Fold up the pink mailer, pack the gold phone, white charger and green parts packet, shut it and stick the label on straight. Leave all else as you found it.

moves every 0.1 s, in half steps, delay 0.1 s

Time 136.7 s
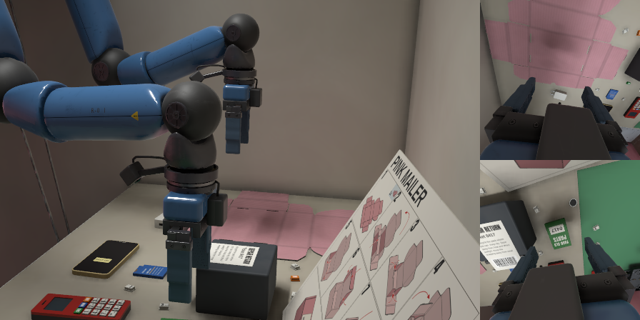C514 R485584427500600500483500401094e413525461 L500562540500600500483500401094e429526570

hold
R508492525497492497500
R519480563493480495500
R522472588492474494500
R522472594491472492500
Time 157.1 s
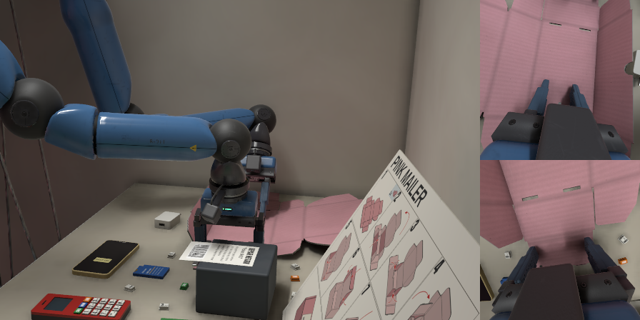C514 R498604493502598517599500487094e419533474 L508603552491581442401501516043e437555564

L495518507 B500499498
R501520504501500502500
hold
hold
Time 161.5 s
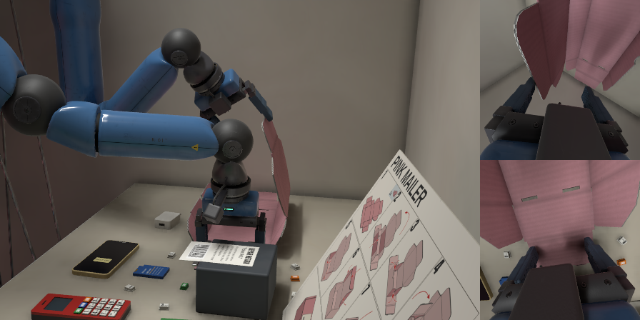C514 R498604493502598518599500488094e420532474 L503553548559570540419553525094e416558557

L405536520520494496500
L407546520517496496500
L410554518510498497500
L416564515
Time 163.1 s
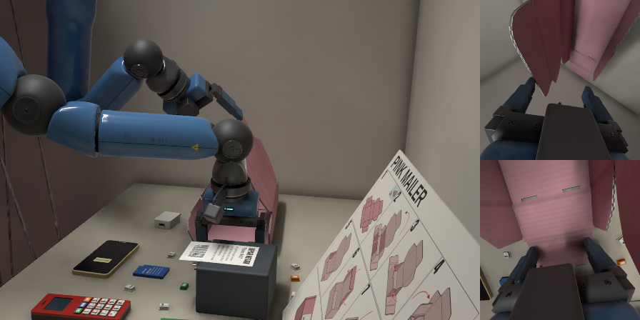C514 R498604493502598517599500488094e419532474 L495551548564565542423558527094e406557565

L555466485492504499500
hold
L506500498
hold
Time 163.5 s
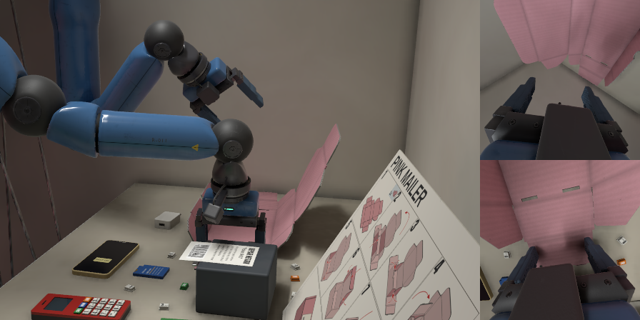C514 R498604493502598517599500488094e419532474 L501546546564566538424559527094e413558559

L504502499
hold
L507504499
L509504498
L510504497
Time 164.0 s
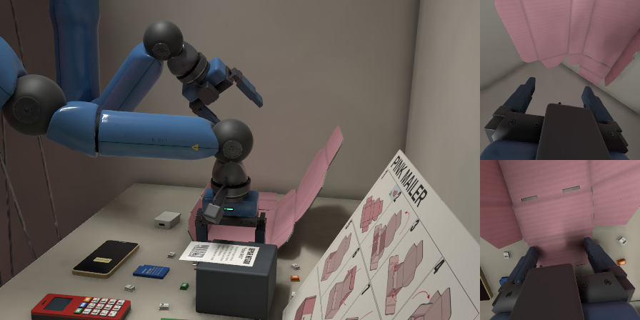C514 R498604493502598517599500488094e419532474 L501546546565566538424559527094e413558559

hold
hold
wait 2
R500520497 L506504495 B500500501
R499520493500504500500 L508504491 B499500503
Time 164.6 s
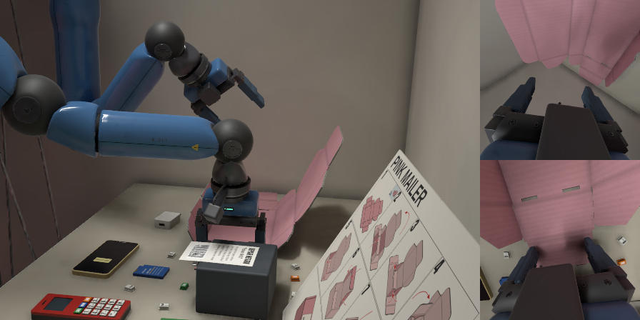C514 R498604493502598517599500488094e419532474 L502546546565566538424559527094e414558558

R501520489 L508502488500502503500 B499500505
R501520486501504502500 L508502485500504503500 B498500507
R500520482501506502500 L511502483500504500500 B498499509
R500520479500506500500 L513502478500504500500 B498499510
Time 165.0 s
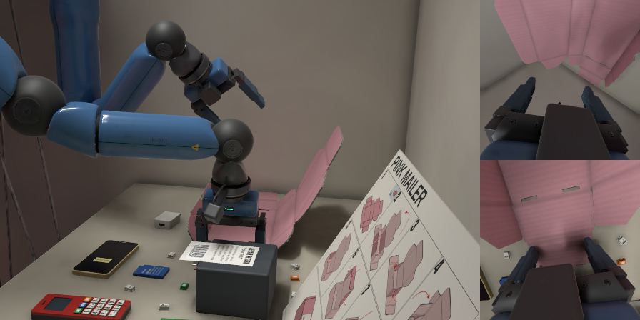C514 R498604493502598517599500488094e419533474 L502547546564567538423558527094e414558558

R499520477500506500500 L513502476500504500500 B498499511
R500520472501508502500 L515502472500506500500 B497500513
R500520469501508502500 L514502470500506500500 B496499515
R500520469500508500500 L514502467500506500500 B496499516
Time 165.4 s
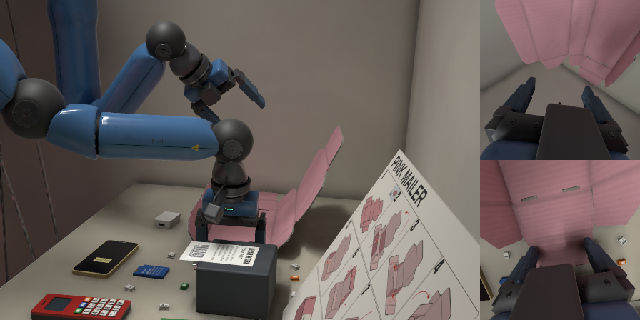C514 R498604493502598517599500488094e419534474 L502547546564566538424559527094e414558559

R499520464500508500500 L516502463500508500500 B496499517
R498520463501508502500 L519502460500508500500 B496499518
R499520462501510502500 L519504460498508501500 B496499519
R499520459500510500500 L519502458498508501500 B496499520
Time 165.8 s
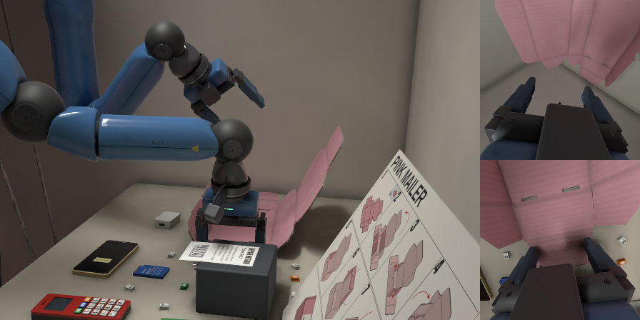C514 R498604493502598517599500488094e419535474 L502547546565566538424559527094e414558559

R500520456500510500500 L520502455501508502500 B495499521
R500520453501510502500 L518502453501510502500 B495499522
R498520452501510502500 L520502452500510500500 B495499523
R498520452500510500500 L521502451500510500500 B495499523
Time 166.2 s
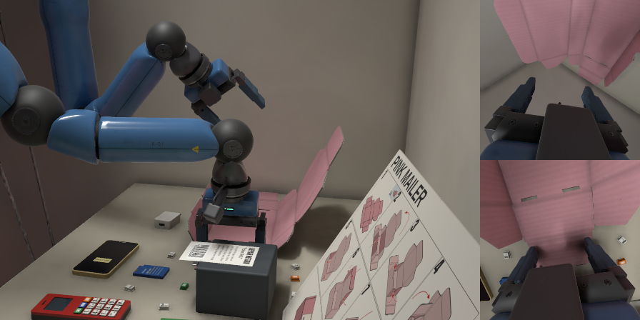C514 R498604493502598518599500487094e419537474 L502547546564566538423558527094e414557559

R498520452500510500500 L521504451500510500500 B494499523
R500520450500510500500 L521502451498510501500 B494499524
R500520450500510500500 L520502449498510501500 B494498525
R498520452501510502500 L520502449500510500500 B495498524
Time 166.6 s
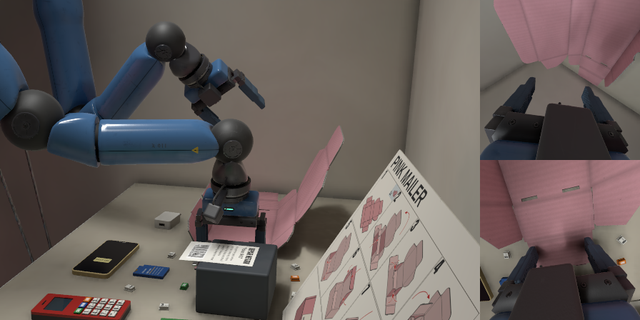C514 R498604493502598517599500487094e418538474 L502547546564567538423559527094e413556559

R498520452501510502500 L523502449500510500500 B495499524
R497520450500510500500 L523502449500510500500 B495499524
R498520452500510500500 L521504451500510500500 B494499524
R500520453501510502500 L520502452500510500500 B494499523
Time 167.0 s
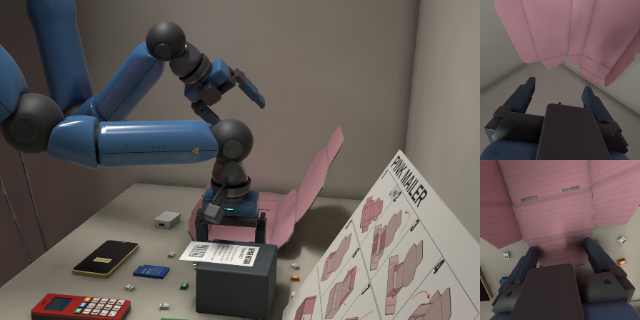C514 R498604493502598517599500487094e418540474 L503547546564566538423559527094e412555559

R498520454501510502500 L518500453500510500500 B495499522
R498520457500510500500 L520502455498508501500 B495499522
R498520457500510500500 L521504456498508501500 B495499522
R499520459501510502500 L519502458500508500500 B495499521
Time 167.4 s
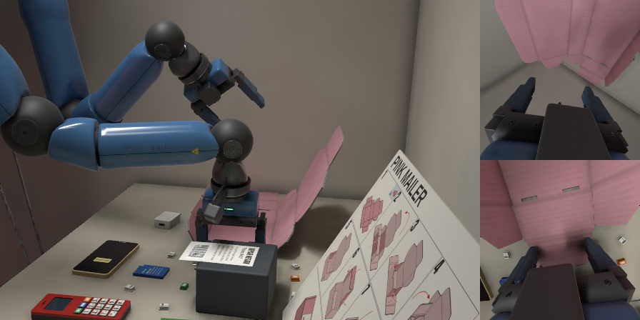C514 R498604493502598517599500487094e418541474 L502547546564566538423559526094e411554559

R499520462501508502500 L516502460500508500500 B496499519
R499520464500508500500 L517502462500508500500 B496499518
R499520467500508500500 L517502465500508500500 B496499517
R500520469501508502500 L515502469498508501500 B496499516
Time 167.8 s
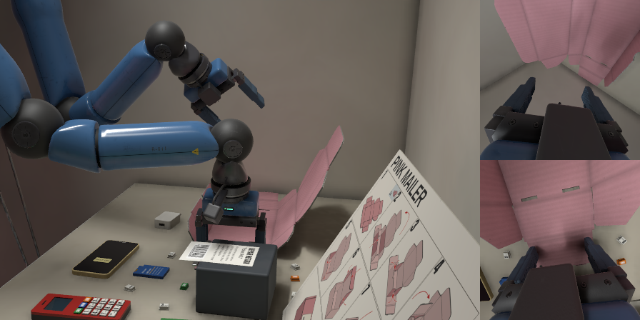C514 R498604493502599517599500487094e418542475 L502547546564566539424559526094e409552559

R500520472501506502500 L514502470498506501500 B497499514
R498520476501506502500 L514502473500504500500 B497499513
R499520477501506502500 L513504476500504500500 B497499512
R499520480 L512504480501504502500 B498500510
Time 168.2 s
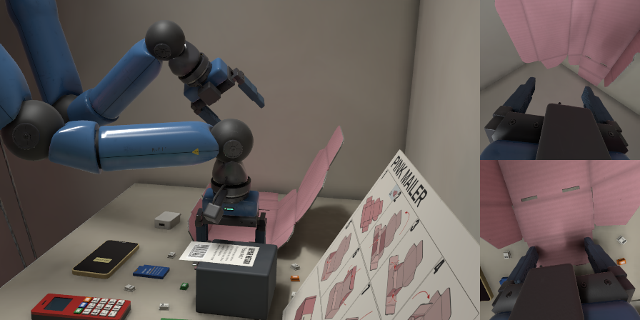C514 R498604493502598517599500487094e418543475 L502546546564566538424559526094e408551558

R498520486500504500500 L510502484500504500500 B499500508
R498520488 L510502487500504500500 B499500507
R501520492501502502500 L508502491 B498499505
R500520494 L506502492 B499500503
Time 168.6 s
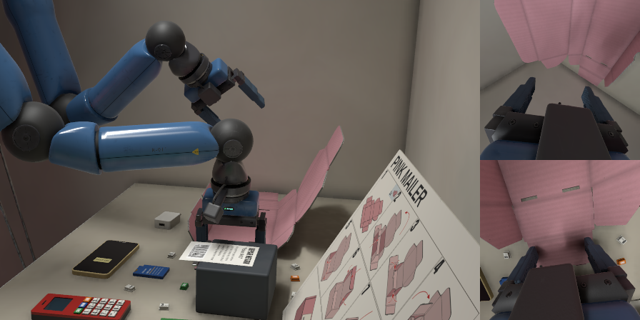C514 R498604493502599517599500487094e418543475 L502547546564566538424559526094e407551559

hold
hold
R504504499
R504504499500500500500 L504504499
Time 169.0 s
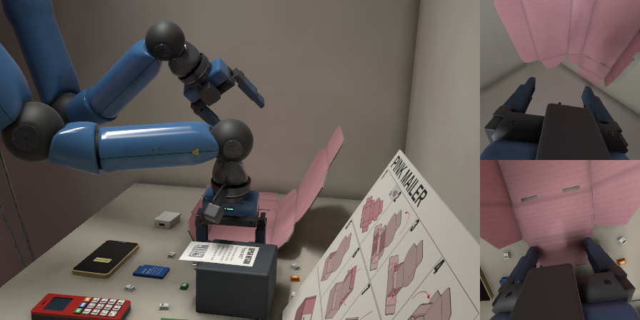C514 R498604493502598517599500487094e418543475 L502546546564566538423559526094e407550558

R503506500e501486502 Le494490502
Re503474500 Le490480506
Re506466500 Le488474507
Re503468500 Le488476507
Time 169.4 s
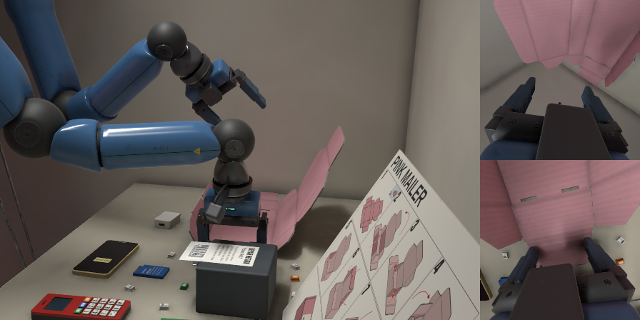C514 R499604493502599517599500487094e418541475 L503547546564566539423559526094e406548559

R500504500e503470500 Le490478506
Re503476500 Le491482505
L500500500
hold
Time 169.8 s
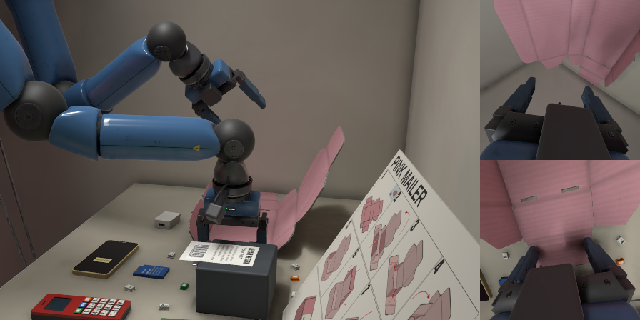C514 R499604493502598517599500487094e419534475 L503547546564566539423559526094e404543561

hold
hold
R499482511503498500466 L502520524480484501460
R501464526508498501500 L502540546460466502460
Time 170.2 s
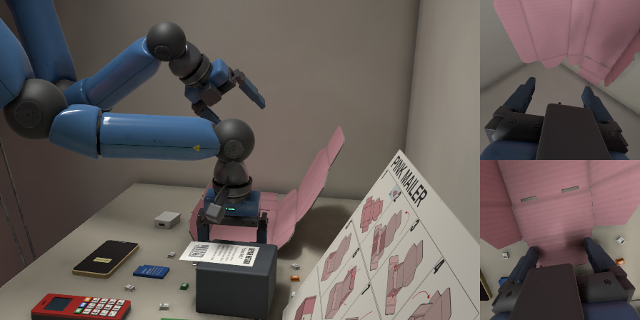C514 R499604493502598517599500487094e419534475 L503547546564566538423559526094e404543560

R505464543510498499500 L501546554453460503460
R505476559510500499500 L499546555451460504500
R509486582512500498500 L499544555450460503500
R511492600512500498500 L500544552452460502460
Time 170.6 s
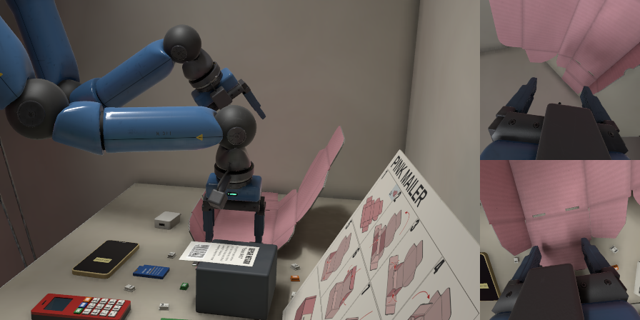C514 R500598501502597524599501488074e419534477 L503556557553579530421559484081e405544566

R512496610514500498500 L507546552453460503460
R512500605514500498500 L517546551453460503460
R508512572510500499500 L533548548456462500460
R504526539507500499500 L549550543459464501460
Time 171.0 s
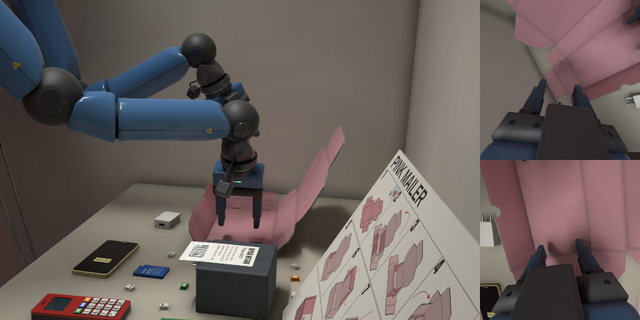C514 R502597524503594533599501489060e424529485 L505566568544589514431543442048e406544572

R502538514 L571548534465470498466
R501544504 L588546528473476496500
R500528500 L596544521479480497500
R496518498 L598542517482482497500
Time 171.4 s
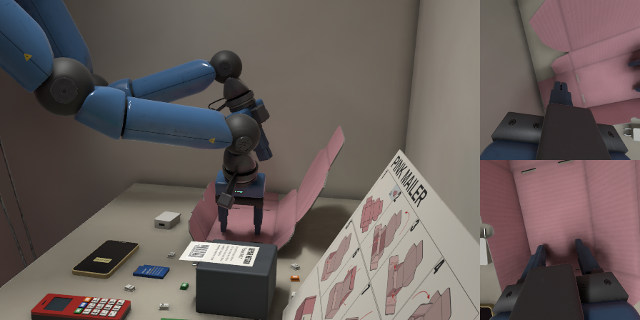C514 R503603530504593536599500489059e428525487 L522578577543590499450523416000e420538578

L587544513486486496500
L567544509492492496500
L551550502496496498500
L541558496
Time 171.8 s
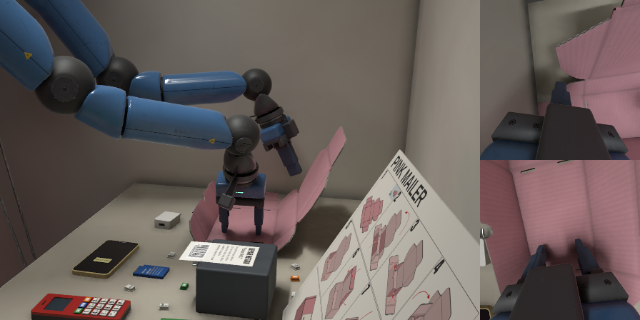C514 R503603530504593536599500489059e428526487 L537587580545589495459516410000e431530580

L533560496
L498534501
L460502508501502502500
L437488506497502503500
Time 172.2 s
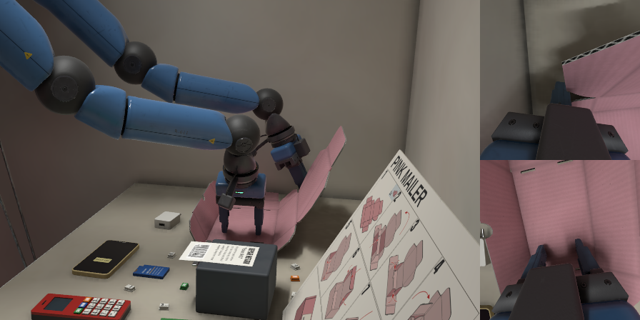C514 R503603530504593536599500489059e428526487 L542597580545589494460515410000e439524580

L429488497493504504500
L426500481491506508500
L429508463490506513500
L445508444492504515500
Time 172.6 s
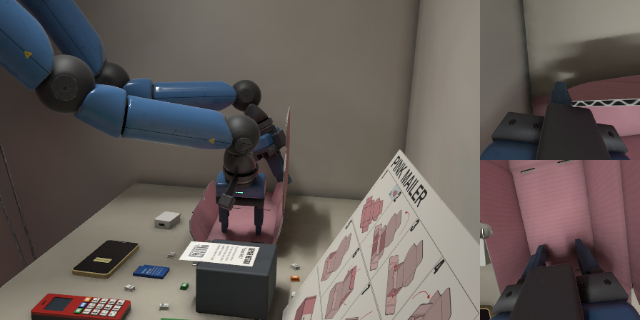C514 R503603530504593536599500489059e428525487 L526593579542590488458508410000e420538580

L463506434497502515500
L482512429502502514500
L495520429502502514500
L510526437500502513500
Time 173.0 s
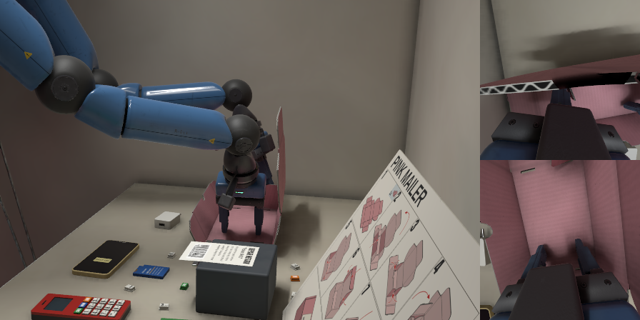C514 R503603530504593536599500489059e428525487 L518594567534593486457502410000e419538577

L522528448501502510500
L519522466501502507500
hold
L484478509500500503500
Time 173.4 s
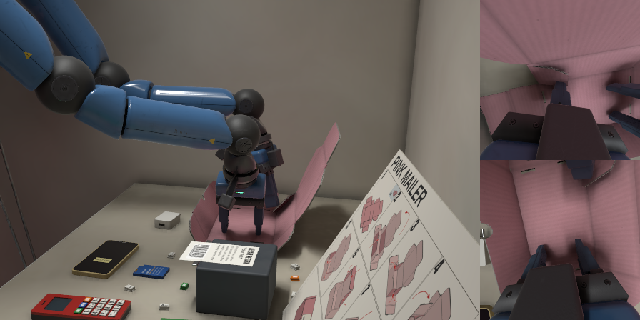C514 R503603530504593536599500489059e428525487 L521600555527595486455500410000e427533572

L453446521501500507500
L439438530502500509500
L437450534504500507500
L431468545505500506500
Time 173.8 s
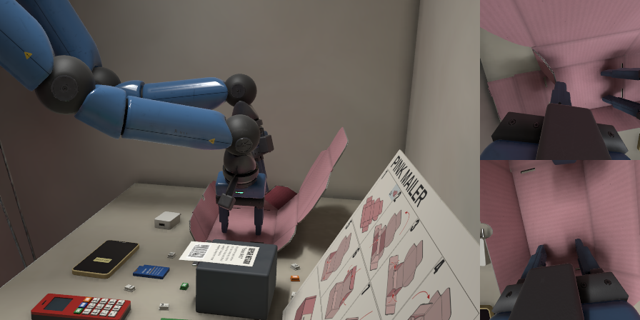C514 R503603530504593536599500489059e428525487 L512590559523596487456499410000e420538574

L423480557507500505500
L417486562509500505500
L415488564509500505500
L424494559508500504500
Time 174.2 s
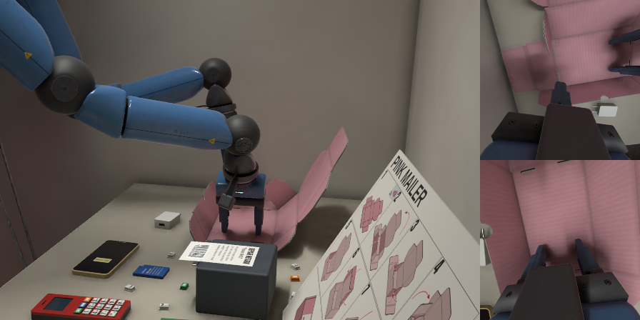C514 R503603530504593536599500489059e428525487 L496584570520598492456502410000e406544577

L437500550507500505500
L457512536505500503500
L476528521504500502500
L489556512
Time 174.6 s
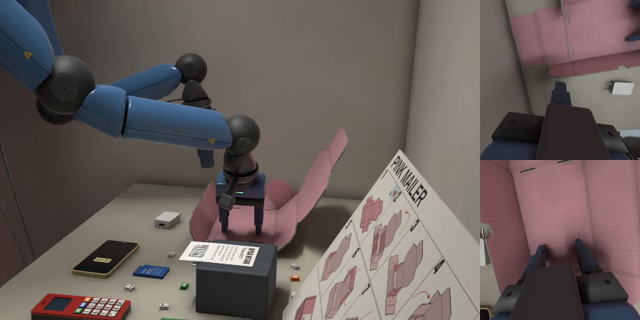C514 R503603530504593536599500489059e428525487 L481584581519598497456505411000e394548579

L498586504
L523568502
L550526500
L567498496497506500500
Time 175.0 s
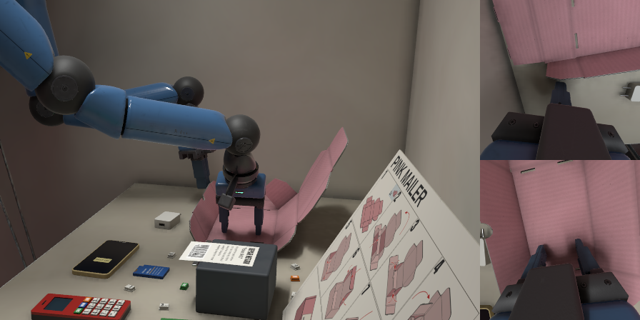C514 R503603530504593536599500489059e428525487 L483598582518598498456506411000e395547579

L569494489493514501500
L561494480491520502500
L552496469492526499500
L536498456495530497500
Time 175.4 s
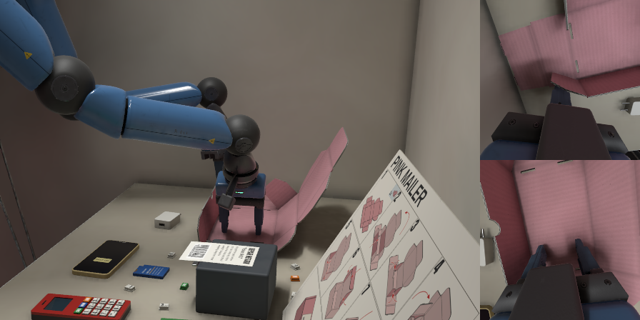C514 R503603530504593536599500489059e428525487 L496597579516598491445501416000e409543580

L522498445502530496500
L505502438505532496500
L490506438505532496500
L477514448505532496500
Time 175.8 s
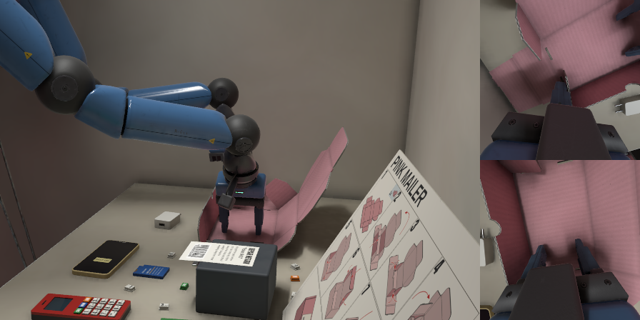C514 R503603530504593536599500489059e428525487 L500596569516598488429503430000e411542577

L472520458505532496500
L481518474503522497500
L492510491
L515488496497510503500
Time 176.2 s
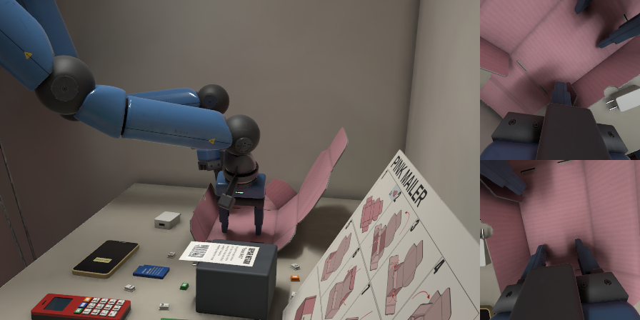C514 R503603530504593536599500489059e428525487 L494599559516598488415508447000e405544575

L533466493491518505500
L543454490490522506500
L543454490491522508500
L532468494494516505500
